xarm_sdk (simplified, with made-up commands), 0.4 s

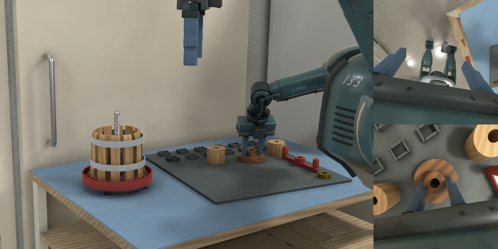R 267 -659 41, 8 -37 -93, -97 -25 1, 38. L 397 125 415, 0 0 -100, 0 -100 0, 110. Base. Camera 326 1071 508, 8 -97 -22, -100 -9 2
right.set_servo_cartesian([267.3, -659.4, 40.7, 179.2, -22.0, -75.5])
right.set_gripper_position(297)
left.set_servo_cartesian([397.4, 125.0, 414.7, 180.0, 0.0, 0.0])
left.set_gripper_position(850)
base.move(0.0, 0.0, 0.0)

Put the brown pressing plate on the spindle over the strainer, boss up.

right.set_servo_cartesian([277.1, -652.2, 74.3, 179.2, -22.0, -75.3])
right.set_gripper_position(223)
